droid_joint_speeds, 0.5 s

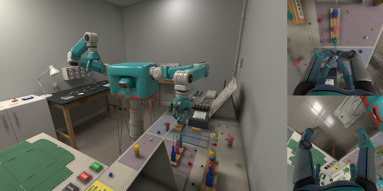R joints 107 36 -50 96 115 -114 2, 350 -60 398, 0 0 -100, 0 100 0, 126, tips 0 -73 123, 72 0 123, 0 72 123, -72 0 123. L joints 19 97 -16 99 -82 88 -32, 372 557 169, 1 -1 -100, 73 -69 1, 11, tips 0 13 123, 12 0 123, 0 -12 123, -13 0 123. Torso joints 424. Base. Camera 983 733 496, -80 -52 -29, -53 85 -5

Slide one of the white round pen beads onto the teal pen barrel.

[0.00, 0.00, 0.00, 0.00, 0.00, 0.00, 0.00, 0.00, 0.000, 0.000, 0.000, 0.000, 0.000, 0.000, 0.000, 0.000, 0.000, 0.000, 0.000, 0.000, -0.07, -0.08, -0.06, 0.01, -0.10, -0.12, 0.01, 1.00, 0.000, 0.000, 0.000, 0.000, 0.000, 0.000, 0.000, 0.000, 0.000, 0.000, 0.000, 0.000, 0.000, 0.000, 0.000, 0.000]
